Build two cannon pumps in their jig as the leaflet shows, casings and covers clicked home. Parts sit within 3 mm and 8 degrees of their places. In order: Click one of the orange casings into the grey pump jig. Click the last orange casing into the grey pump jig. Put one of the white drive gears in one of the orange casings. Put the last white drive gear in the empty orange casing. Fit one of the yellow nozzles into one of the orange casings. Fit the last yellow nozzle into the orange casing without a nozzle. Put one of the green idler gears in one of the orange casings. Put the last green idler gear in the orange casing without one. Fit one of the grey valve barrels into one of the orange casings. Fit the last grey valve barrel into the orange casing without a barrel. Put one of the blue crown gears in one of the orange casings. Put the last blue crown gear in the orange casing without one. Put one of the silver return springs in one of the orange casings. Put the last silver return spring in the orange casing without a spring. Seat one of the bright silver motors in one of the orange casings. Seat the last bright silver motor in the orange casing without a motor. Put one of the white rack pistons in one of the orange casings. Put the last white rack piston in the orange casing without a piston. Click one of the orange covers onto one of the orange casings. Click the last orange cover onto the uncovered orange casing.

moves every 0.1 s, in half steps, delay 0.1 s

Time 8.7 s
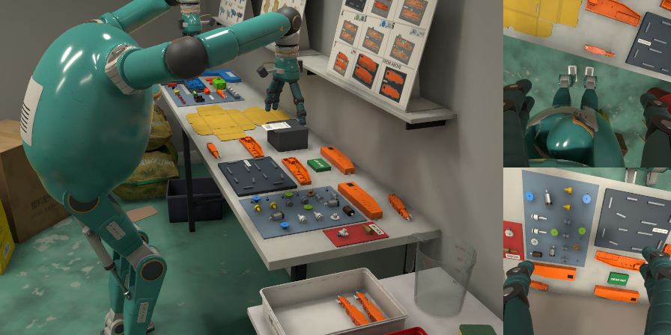C523 R520607584500600500450500587126t500425646i512574647m488574647e462560538 L451588674500600500549499413126t500575645i512426647m488426647e429542744

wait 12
R500502502
R498504504
R496506504
R496508504e502510498
R496510506502500500500e502512498
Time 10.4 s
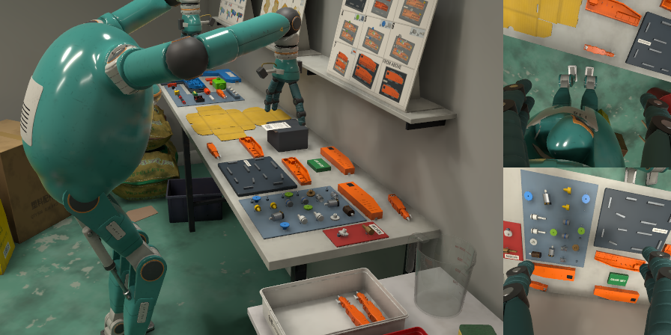C523 R519607585500600500450500587126t500425646i512574647m488574647e462560538 L451588674500600500549499413126t500575645i512426647m488426647e429542744

R497512510e502510498
R497512510e504510500
R497512512502500500500e506514500
R495516514502500502500e506514500
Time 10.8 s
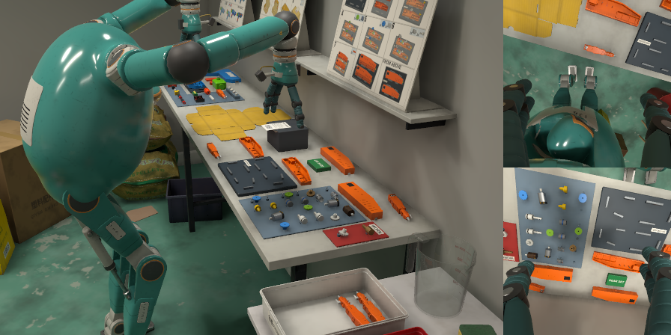C523 R519610586500600501450499587126t500425646i512574647m488574647e463562538 L451588674501600500549499413126t500575645i512426647m488426647e429542744

R495516518504500502500e508514502
R493520520e508516502
R491520523502498500500e508516502
R491518525502498502500e510516503
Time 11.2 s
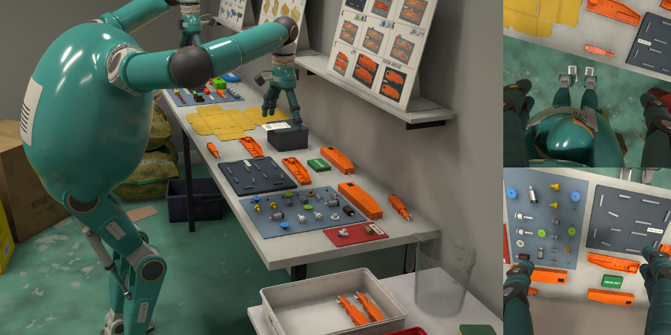C523 R517614590499600503450497586126t500425646i512574647m488574647e465565538 L451588674500600500549499413126t500575645i512426647m488426647e429542744

R492518529504498502500e512516505
R492520531504496502500e512516505
R490520535e514516507
R488520537502496502500e517516509
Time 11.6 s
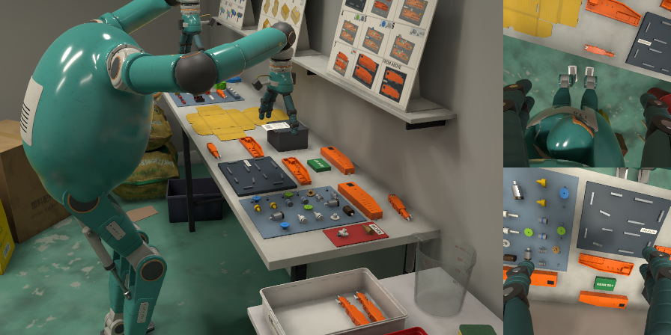C523 R516618597498600505448494585126t500425646i512574647m488574647e467569539 L451588674501600500549499413126t500575645i512426647m488426647e429542744

R488518539504494502500e519518511
R486516541504494502500e519518511
R484516541502494500500e521514515
R484514543502494500500e521514515
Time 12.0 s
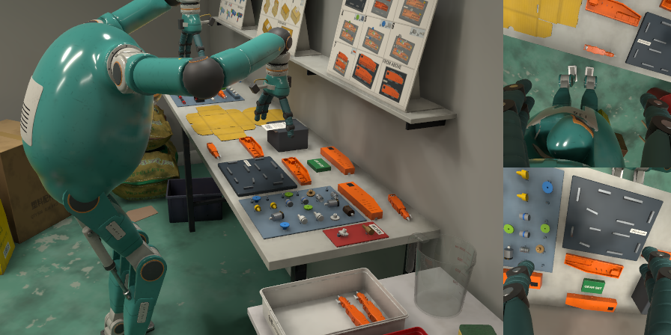C523 R513622605496600507445492583126t500425646i512574647m488574647e471572542 L451588674501600500549499413126t500575645i512426647m488426647e429542744

R485512545502492502500e523510517
R485512545502492502500e523504519
R482508543502492500500e523500521
R480508541500490500500e521500519
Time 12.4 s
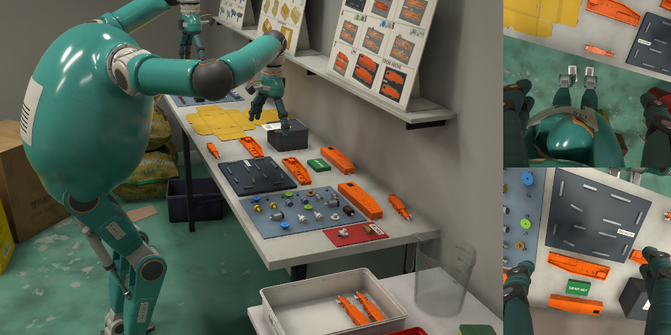C523 R509625615495600508440491580126t500425646i512574647m488574647e476574546 L451588674501600500549500413126t500575645i512426647m488426647e429542744

R480506539500490500500e521498521 Le502502500
R480504537500492500500e519496521
R482500535500492498500e519494523
R480504533498492498500e519496521
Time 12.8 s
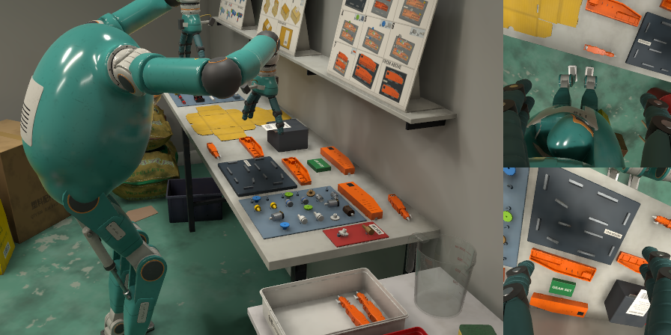C523 R505626624495600507435492575126t500425646i512574647m488574647e481573550 L451588674501600500549499413126t500575645i512426647m488426647e429542744

R482502529498492498500e517486523
R482500527498492498500e515486519
R483498523498492498500e513486517
R483498519498494498500e511488515
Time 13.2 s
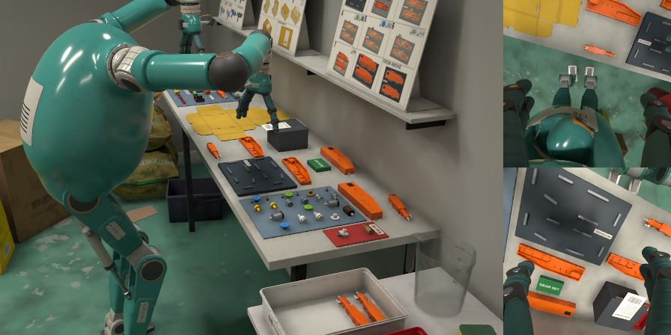C523 R501626631496600505430494571126t500425646i512574647m488574647e485572555 L451588674500600500549500413126t500575645i512426647m488426647e429542744

R485498517498494498500e511488517
R485500515498494498500e509488514
R487500513498496498500e507486512
R491496511498496496500e507486514
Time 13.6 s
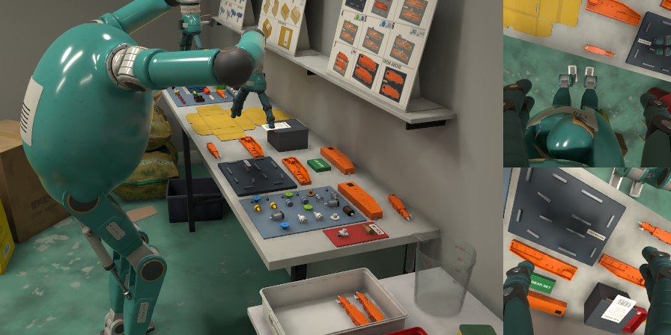C523 R497626634497600502426497568126t500425646i512574647m488574647e487569559 L451588674500600500549500413126t500575645i512426647m488426647e429543744

R490500509498496498500e507492512
R492500506498496500500e507494512
R494496504498498498500e502490504
R494498502e502494504
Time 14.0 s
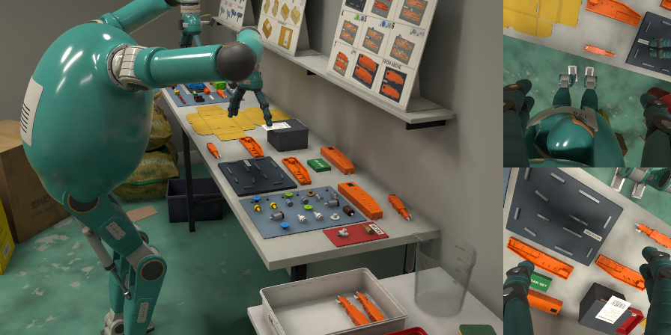C523 R495626636499600501424499565126t500425646i512574647m488574647e489567561 L451588674501600500549499413126t500575645i512426647m488426647e429543744

R496498504500498498500e500492500
hold
hold
hold
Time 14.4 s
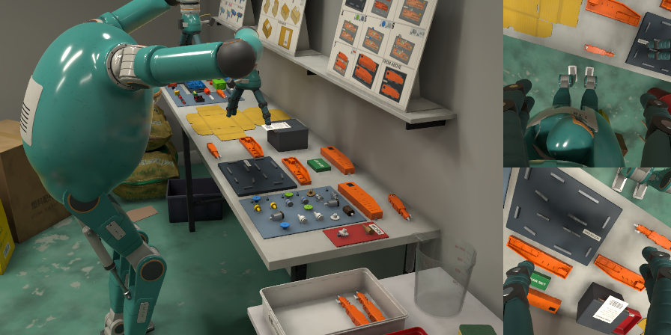C523 R494625637501600500424500565126t500425646i512574647m488574647e489565562 L451588674501600500549499413126t500575645i512426647m488426647e429542744

hold
R500500506500496500500t500501500i500499500m500499500
R499502514498492500500t500510500i500490500m500490500
R497506522498488500500t500512500i500488500m500488500
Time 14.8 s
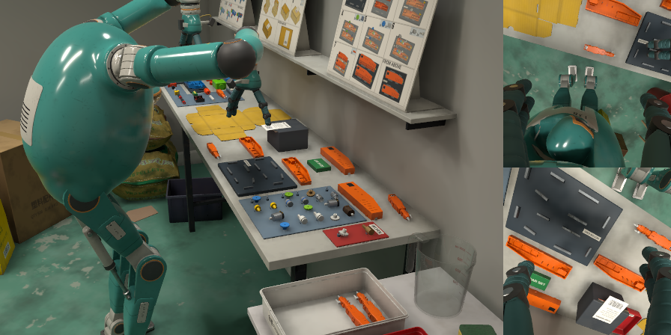C523 R494626637500600500423500564126t500425646i512573647m488573647e489566562 L451588674500600500549499413126t500575645i512426647m488426647e429542744

R496508528498486500500t500511499i500489499m500489499
R496510534498482498500t500508499i500490499m500490499
R494510538498478498500t500506500i500489500m500489500
R493512546498476498500t500506500i500488500m500488500
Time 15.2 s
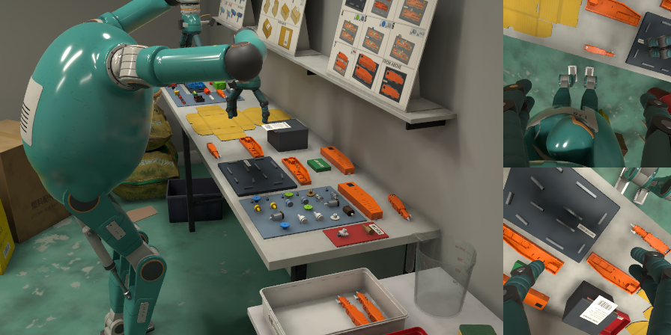C523 R493627643501600499416501555102t500439645i512558647m488558647e494569569 L451588674500600500549500413126t500575645i512426647m488426647e429542744

R493516552496472498500t500506500i500488498m500488498
R491520561496468498500t500507500i500488494m500488494
R492520565496466498500t500508500i500487488m500487488
R490522567496466500500t500509499i500494493m500494493
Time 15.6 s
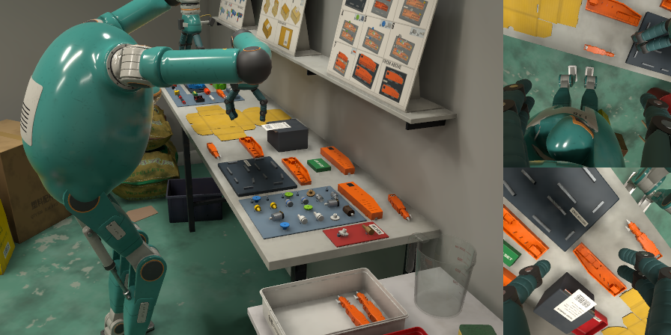C523 R492631654502600496407503536079t500447646i512543644m488543644e500574582 L451588674500600500549500413126t500575645i512426647m488426647e429542744

R490522567494466500500t500509495i500496493m500496493
R490524567494466498500t500509491i500497495m500497495
R490524567496466498500t500510488
R492526567496466498500t500505493i500499498m500499498e502512576
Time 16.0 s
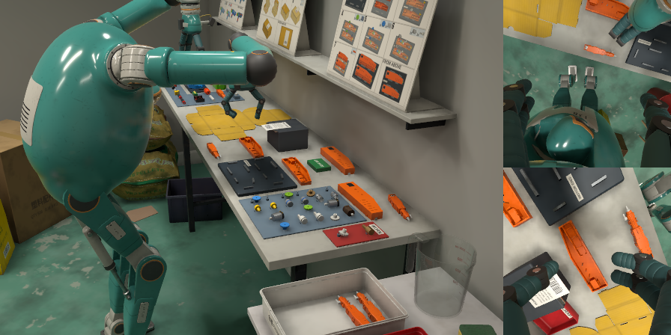C523 R490636669504600493401505510058t500459641i512534634m488534634e503580600 L451588674500600500549500413126t500575645i512426647m488426647e429542744

R494528564496468500500t500503495
R494532562496470500500t500502498
R497534560496472500500t500501502i500498499m500498499
R503540552496476500500t500499502i500501500m500501500
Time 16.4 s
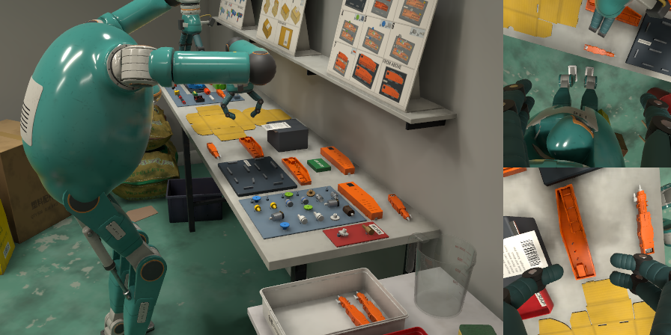C523 R488642683506599491401504486050t500465632i512533632m488533632e503583616 L451588674500600500549500413126t500575645i512426647m488426647e429542744

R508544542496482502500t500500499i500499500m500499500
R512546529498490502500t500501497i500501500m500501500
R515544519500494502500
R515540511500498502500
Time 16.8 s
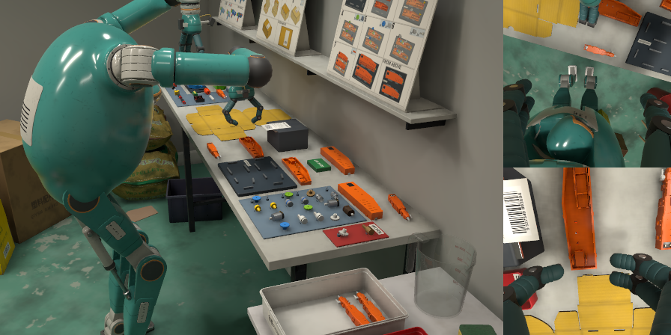C523 R490651693506599488404502472049t500466632i512532632m488532632e501588626 L451588674500600500549499413126t500575645i512426647m488426647e429542744

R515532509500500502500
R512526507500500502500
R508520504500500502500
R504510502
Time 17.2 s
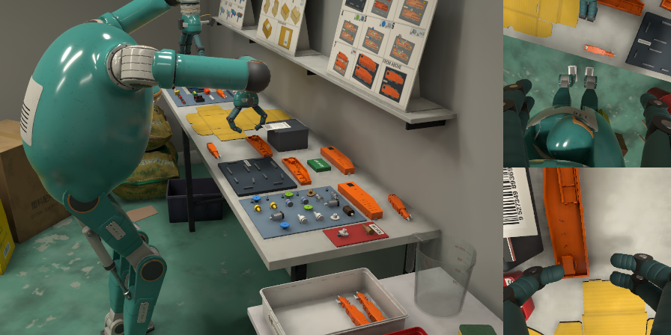C523 R493659695504599488404500471050t500466631i512533632m488533632e500592628 L451588674501600500549499413126t500575645i512426647m488426647e429542744

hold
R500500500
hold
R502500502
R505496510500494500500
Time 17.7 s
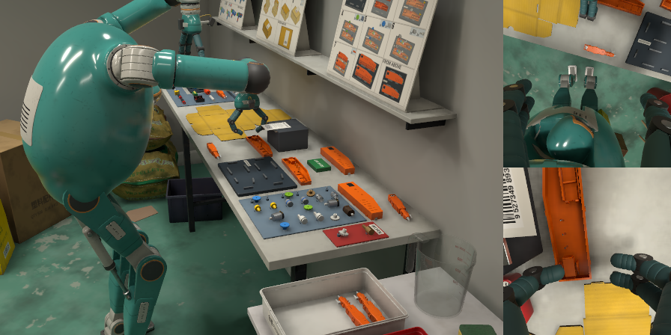C523 R493660695504599488404500471050t500466631i512533632m488533632e500593628 L451588674500600500549499413126t500575645i512426647m488426647e429542744

R509494518500490500500
R515500519
R519508515
R514508507
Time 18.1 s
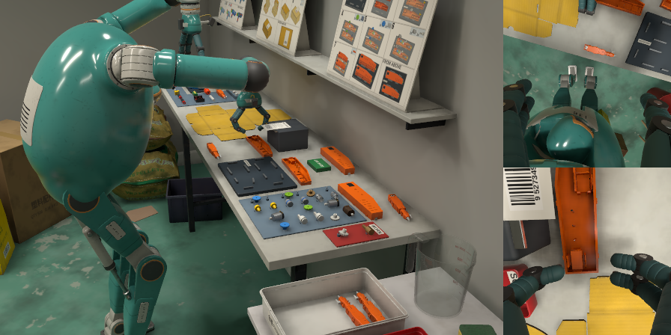C523 R496660698504599488406500467050t500466631i512533632m488533632e499592631 L451588674501600500549499413126t500575645i512426647m488426647e429542744

hold
hold
hold
R500516500
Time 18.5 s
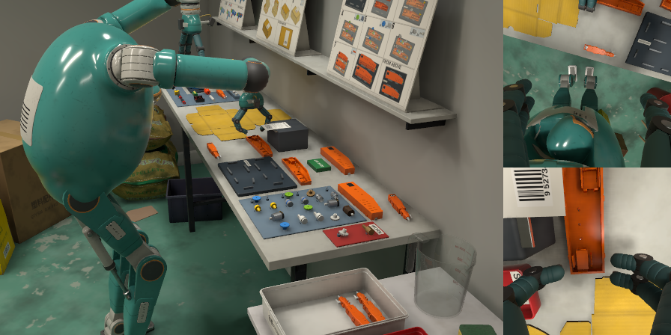C523 R497661699504599488406500467050t500466631i512533632m488533632e499593631 L451588674500600500549499413126t500575645i512426647m488426647e429542744

R500530500500498500500
R500532500
R502522500
R500512500
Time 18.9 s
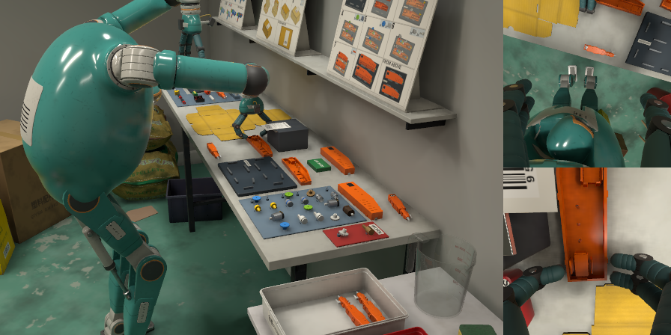C523 R497666699504599488406500466050t500466631i512533632m488533632e498596632 L451588674500600500549499413126t500575645i512426647m488426647e429542744

hold
hold
Rt500504498i500496499m500496499
R500502500i500495499m500495499
Rt500504499
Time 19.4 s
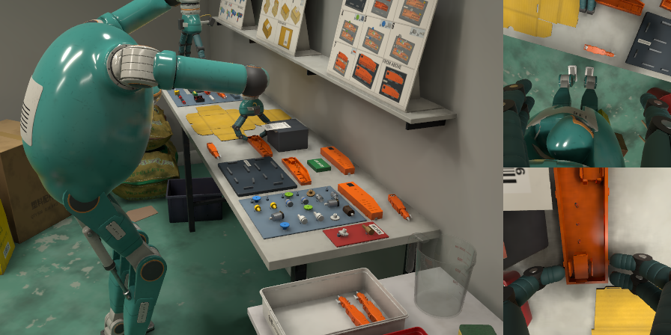C523 R497667699504599488406500466046t500468630i512531631m488531631e498596632 L451588674500600500549499413126t500575645i512426647m488426647e429542744

Rt500498501i500495500m500501500
Rt500502499i500496499m500495499
Rt500505498i500494498m500493498
R502502498i500496499m500494499
Rm500496499
R500498500
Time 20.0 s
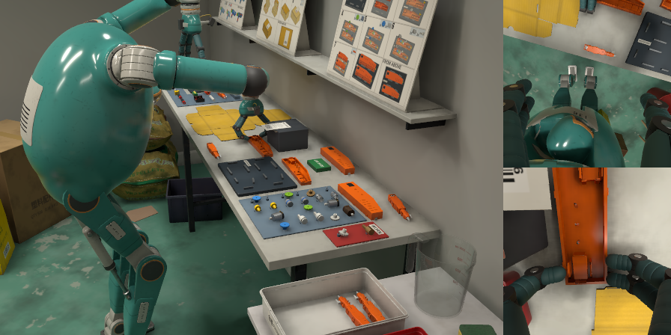C523 R497667699504599488406500466042t500468629i512528631m488528631e498596632 L451588674500600500549499413126t500575645i512426647m488426647e429542744

R500490500
R496478498
R484464493502500498500
R471454484502500494500e511470483
